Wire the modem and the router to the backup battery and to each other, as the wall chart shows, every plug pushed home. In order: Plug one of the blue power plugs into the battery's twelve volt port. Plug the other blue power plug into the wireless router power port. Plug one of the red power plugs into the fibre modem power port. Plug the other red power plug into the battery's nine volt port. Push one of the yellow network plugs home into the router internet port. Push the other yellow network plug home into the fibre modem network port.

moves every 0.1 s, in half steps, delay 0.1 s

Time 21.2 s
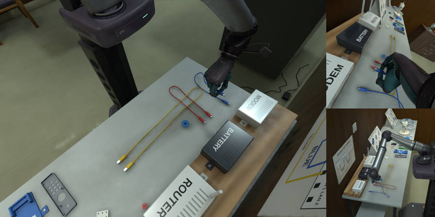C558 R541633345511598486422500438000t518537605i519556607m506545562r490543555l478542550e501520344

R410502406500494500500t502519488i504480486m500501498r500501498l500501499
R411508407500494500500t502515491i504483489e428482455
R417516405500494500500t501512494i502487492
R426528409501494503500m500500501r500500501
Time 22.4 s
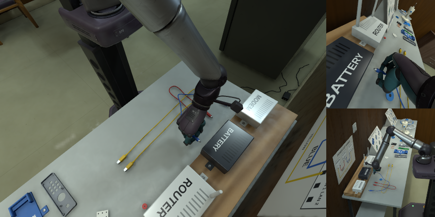C558 R517645305512599488427500431000t518536605i519556607m506545562r490544555l478542550e480522328

hold
R499500502
hold
hold
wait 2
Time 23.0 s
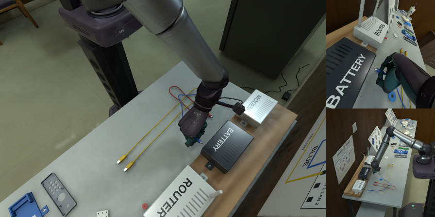C558 R518645304512599488427500431000t518536605i519556607m506545562r490544555l478542550e481522328

hold
hold
R499498502
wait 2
R504498497500502500500
R510496494500506500500
R511496490
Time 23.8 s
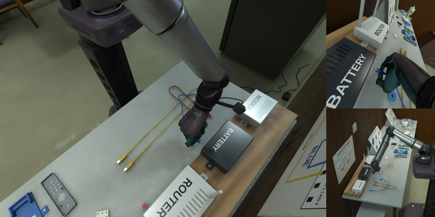C558 R519645304511599488427500432000t518536605i519556607m506545562r490544555l478542550e481522328

R511496492
R508498493
R508498493
R509498491
